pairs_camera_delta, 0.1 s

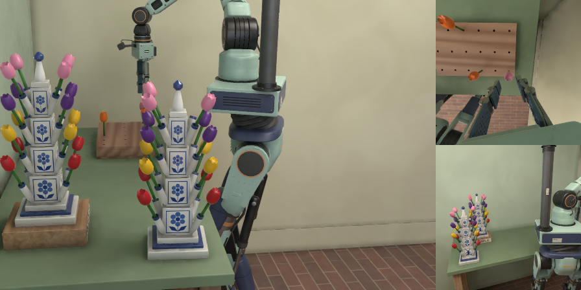R -291 -219 2273, -2 96 28, -43 -26 86, 42. Base. Camera 643, 3 -96 -29

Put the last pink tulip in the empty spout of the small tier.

position x=-2 y=+6 z=+2 rotation rx=+0.5 ry=+0.1 rz=+0.1 | base forward=+0 left=+0 turn_left=+0.0
